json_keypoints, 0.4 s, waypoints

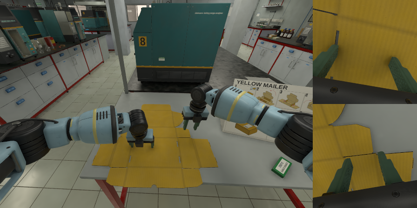R 600 -163 918, -1 8 -100, 7 -99 -8, 45. L 523 81 866, 19 0 -98, -1 -100 0, 90. Base. Camera 163 2 1394, 80 2 -60, 2 -100 0
{"right": {"points": [601.1, -172.5, 1037.7, 597.4, -130.9, 920.6, 601.7, -195.9, 915.6]}, "left": {"points": [500.6, 80.8, 984.2, 523.1, 25.9, 866.3, 523.6, 135.8, 866.4]}, "base": [0.0, 0.0, 0.000]}

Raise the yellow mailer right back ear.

{"right": {"points": [618.1, -173.8, 1022.6, 614.9, -132.6, 905.3, 619.6, -197.5, 900.6]}, "left": {"points": [501.1, 80.8, 970.4, 523.2, 25.8, 852.5, 523.7, 135.8, 852.5]}}
